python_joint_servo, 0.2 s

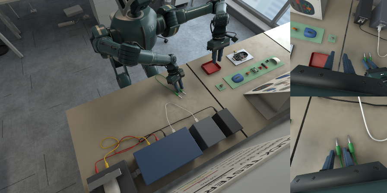R joints 116 -11 -119 104 -111 57 109, 407 125 16, 54 17 -82, 30 -95 0, 27. L joints 135 78 -111 124 -88 86 45, 413 330 183, 43 0 -90, 0 -100 0, 27. Torso joints 263. Base. Camera 767 -296 813, -44 21 -87, 44 90 0
right.servo_j([2.018, -0.187, -2.077, 1.824, -1.945, 1.002, 1.901])
right.gripper.move(0.027)
left.servo_j([2.359, 1.361, -1.944, 2.165, -1.532, 1.504, 0.786])
left.gripper.move(0.027)
torso.move(0.263)
base.move(0.000, 0.000, 0.000)

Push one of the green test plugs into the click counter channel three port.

right.servo_j([2.010, -0.189, -2.085, 1.810, -1.948, 0.997, 1.898])
left.servo_j([2.358, 1.359, -1.944, 2.160, -1.531, 1.503, 0.783])
